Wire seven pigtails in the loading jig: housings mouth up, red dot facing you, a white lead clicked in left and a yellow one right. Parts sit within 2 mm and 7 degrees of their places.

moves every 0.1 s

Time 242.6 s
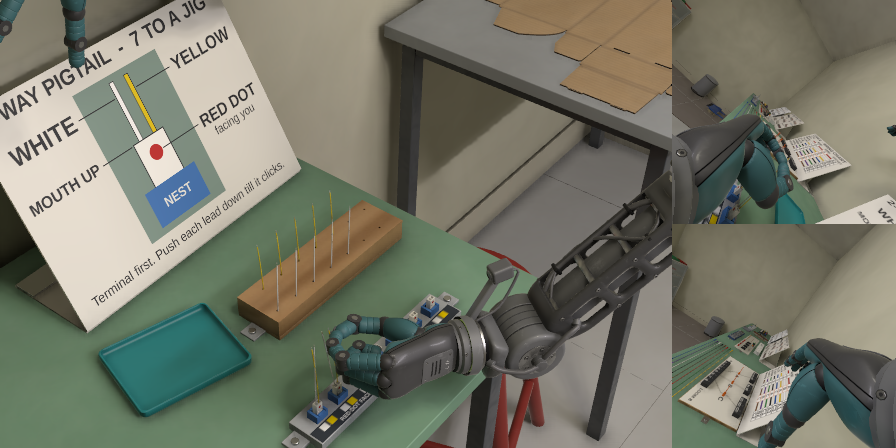C540 R418632475472591469439458433096t515488623i521606624m504606625r487607622e468654576 L491705447408502539538513591000t518461606i519449608m507456566r490458559e602645468

L509498498t500510501i498488500m500500502r500501502
L515493497498501499500t500506500m500501505r500501504
L513486503490505497500m500500503r500501505
L504481511482510494500i500498500m499500506r500500505
L496479519476513492500
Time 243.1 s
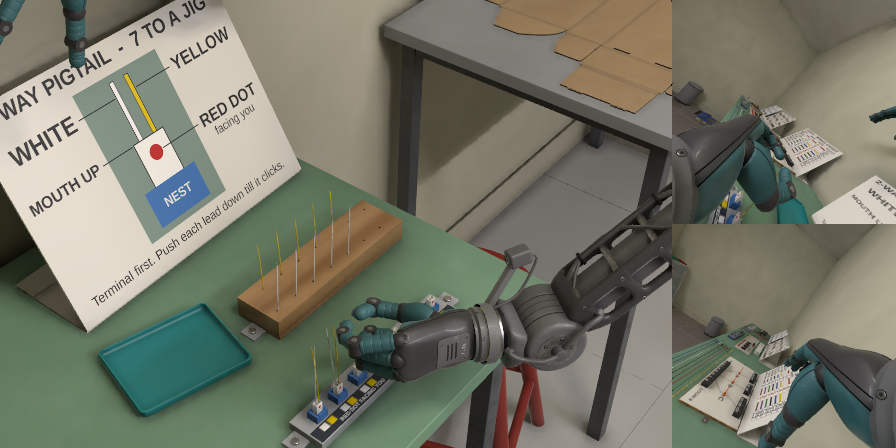C540 R418632475472591469439458433096t515488623i521606624m504606625r487607622e468654576 L495700450412514545547526584006t518468606i518438608m506456571r490460564e608640465

L493480522474514491500m500500502r500500502
L490485525473515491500m500500502
L487491527473515491500
L484501525473514492500
L483510521474514491500
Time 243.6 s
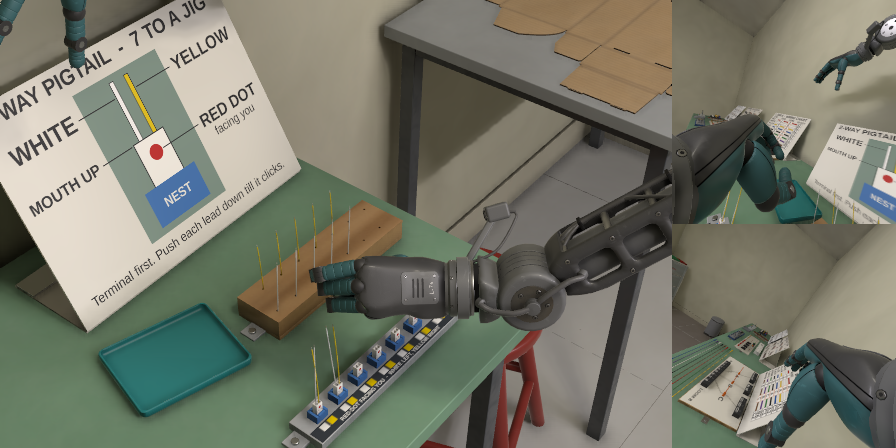C540 R418633475472591469439458433096t515488623i521606624m504606625r487607622e468654576 L490697463429549550570550551006t518468606i518438608m506456574r490460565e613634458

L482517517474515491500
L482520512473515491500
L483522510473514491500
L483523511474514491500
L483523509475514491500
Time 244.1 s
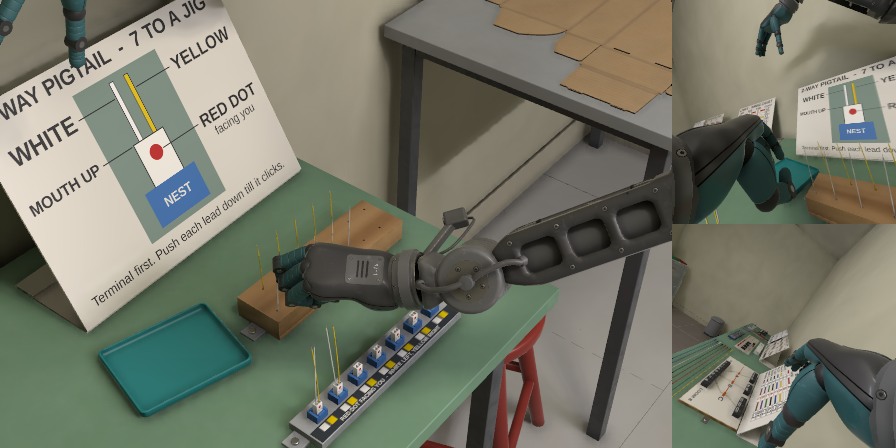C540 R418633475472591469439458433096t515488623i521606624m504606625r487607622e468654576 L482709469450579535585552506006t518468606i518438608m506456574r490460565e603636447

L484522502478512492500
L487516486486508495500
L491510474
L495509474
L497510485
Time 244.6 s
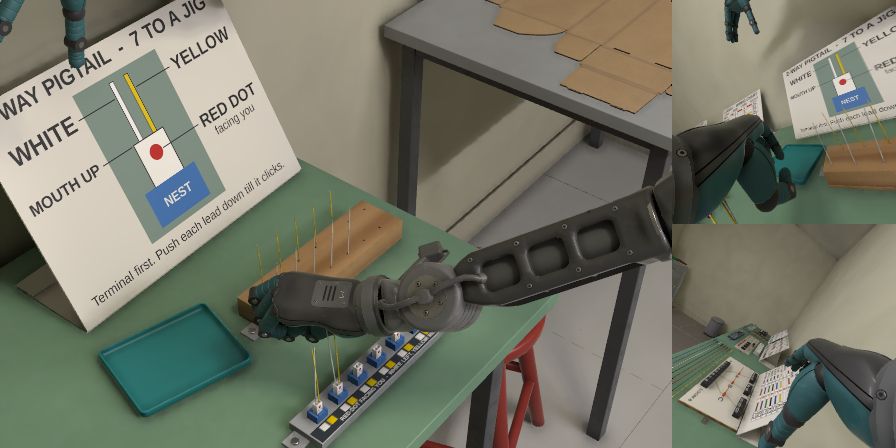C540 R418632475472591469439458433096t515488623i521606624m504606625r487607622e468654576 L477717460457587525588546490006t518468606i518438608m506456574r490460565e592635437

L499508496
L499503498
hold
L500500500
hold
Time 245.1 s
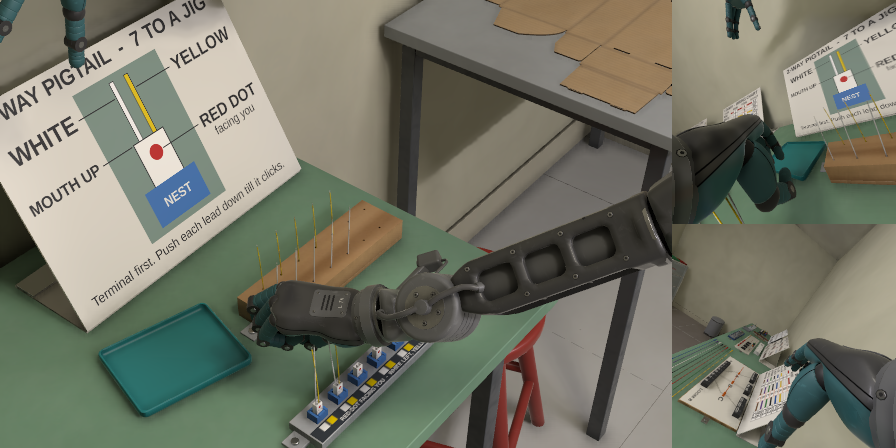C540 R418632475472591469439458433096t515488623i521606624m504606625r487607622e468654576 L477718459457587525588547490006t518468606i518438608m506456574r490460565e590636437

hold
hold
L501502500
L502505499
L503506499500500501500
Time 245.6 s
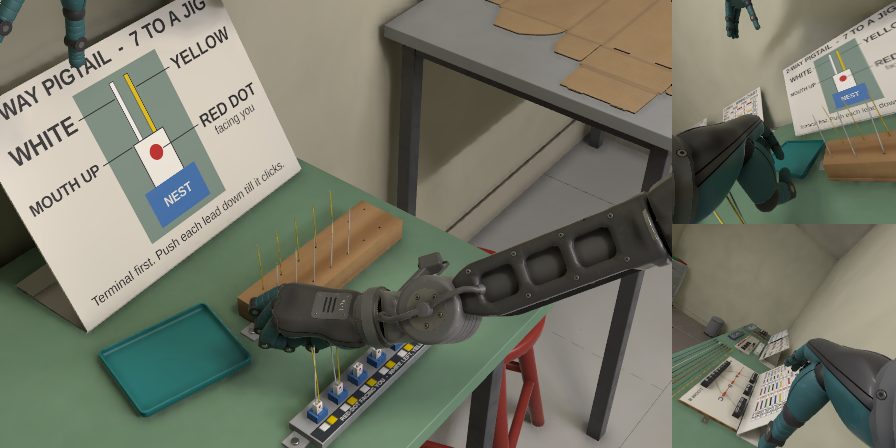C540 R418632475472591469439458433096t515488623i521606624m504606625r487607622e468654576 L477719459457587525588547490006t518468606i518438608m506456574r490460565e591636437

L503506499
L503507500500500502500
L503508500
L505511501
L507514501501500500500
